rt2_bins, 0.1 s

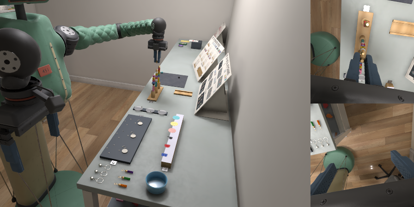R 508 -538 1191, 0 0 -100, 0 -100 0, 110. L 557 458 1086, 1 1 -100, 99 -11 0, 11. Base. Camera 834 -859 1526, -18 86 -48, 97 23 4

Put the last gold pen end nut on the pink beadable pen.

0 128 128 128 128 128 128 0 129 112 126 128 127 143 237 128 128 128
